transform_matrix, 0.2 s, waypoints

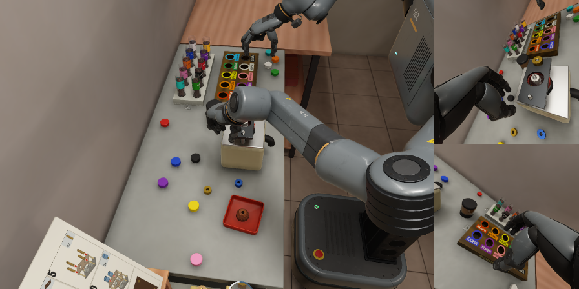R 490 -261 996, 1 0 -100, 100 -1 1, 73, tips 17 2 123, 28 91 125, 6 91 125, -13 40 67. L 556 115 975, -2 0 -100, -73 69 1, 31, tips 17 -23 124, 26 -71 125, 6 -70 124, -13 -40 66. Base. Camera 472 717 1642, 12 -64 -76, -99 -16 -2
right matrix: 0.007 1.000 0.012 0.490 1.000 -0.007 0.001 -0.261 0.002 0.012 -1.000 0.996; gripper: 0.073; thumb: 0.017 0.002 0.123; index: 0.028 0.091 0.125; middle: 0.006 0.091 0.125; ring: -0.013 0.040 0.067
left matrix: -0.686 -0.727 -0.015 0.556 -0.727 0.686 0.003 0.115 0.008 0.013 -1.000 0.975; gripper: 0.031; thumb: 0.017 -0.023 0.124; index: 0.026 -0.071 0.125; middle: 0.006 -0.070 0.124; ring: -0.013 -0.040 0.066
base: 0.000 0.000 0.000

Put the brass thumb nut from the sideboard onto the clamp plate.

right matrix: 0.007 1.000 0.012 0.490 1.000 -0.007 0.002 -0.261 0.002 0.012 -1.000 0.996; thumb: 0.017 0.002 0.124; middle: 0.006 0.092 0.125
left matrix: -0.567 -0.823 -0.010 0.567 -0.823 0.567 0.004 0.145 0.002 0.010 -1.000 0.949; thumb: 0.017 -0.023 0.123; index: 0.025 -0.071 0.125; middle: 0.006 -0.071 0.124
base: 0.000 0.000 -0.001
